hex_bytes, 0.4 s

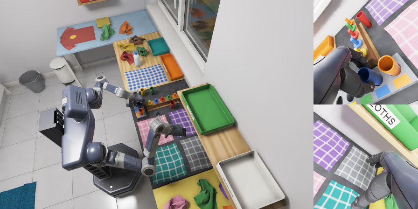R 55 1066 497, 0 100 0, 96 0 29, 96, tips 15 -12 123, 21 106 124, 4 106 125, -13 107 122, -28 104 102. L -220 1243 855, -2 100 4, -96 -1 -29, 31, tips 15 -22 124, 24 -66 125, 6 -68 125, -10 -43 56, -22 -42 51. Base. Camera 1338, -5 82 57, 100 6 0

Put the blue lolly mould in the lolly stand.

8008008008008008000008008008008008008008008008008008008008008008008068018D4800800800D69800800800800800800800800800800800800800800800800800800
